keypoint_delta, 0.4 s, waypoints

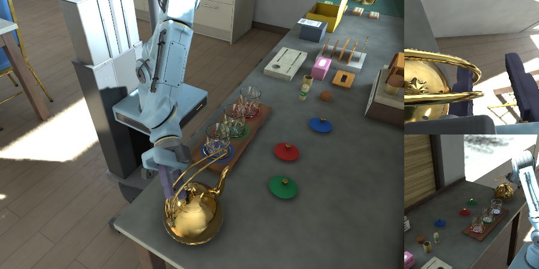R -44 492 351, 27 36 -89, -52 -73 -45, 32. Camera 660, 0 68 73, 100 -1 0

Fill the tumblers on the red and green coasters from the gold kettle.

R498500498486476488520523516
